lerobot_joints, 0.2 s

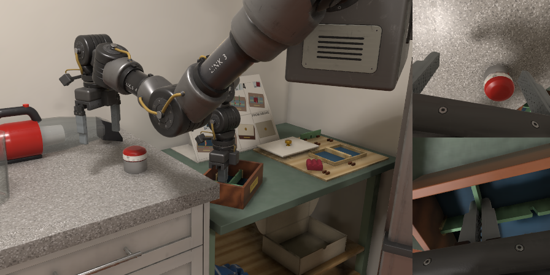R joints 66 20 -119 92 -53 -23 -24, 405 -173 810, 0 0 -100, 8 -100 0, 4. L joints 42 -12 -10 70 -5 -113 20, 626 97 1019, 0 0 -100, 0 -100 0, 110. Torso joints 905. Base. Camera -72 866 1339, 43 -84 -31, -89 -46 1
{"right_j1.pos": 66.4, "right_j2.pos": 20.3, "right_j3.pos": -119.3, "right_j4.pos": 92.5, "right_j5.pos": -53.1, "right_j6.pos": -23.4, "right_j7.pos": -24.2, "right_grip.pos": 3, "left_j1.pos": 41.9, "left_j2.pos": -11.7, "left_j3.pos": -9.8, "left_j4.pos": 69.6, "left_j5.pos": -5.3, "left_j6.pos": -112.9, "left_j7.pos": 19.9, "left_grip.pos": 100, "t1.pos": 905.0, "forward.pos": 0.0, "left.pos": 0.0, "turn_left.pos": 0.0}

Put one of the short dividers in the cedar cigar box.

{"right_j1.pos": 66.2, "right_j2.pos": 20.3, "right_j3.pos": -119.4, "right_j4.pos": 92.1, "right_j5.pos": -52.9, "right_j6.pos": -23.3, "right_j7.pos": -24.4, "right_grip.pos": 16, "left_j1.pos": 41.9, "left_j2.pos": -11.7, "left_j3.pos": -9.7, "left_j4.pos": 69.6, "left_j5.pos": -5.3, "left_j6.pos": -112.9, "left_j7.pos": 19.9, "left_grip.pos": 100, "t1.pos": 905.0, "forward.pos": 0.0, "left.pos": 0.0, "turn_left.pos": 0.0}
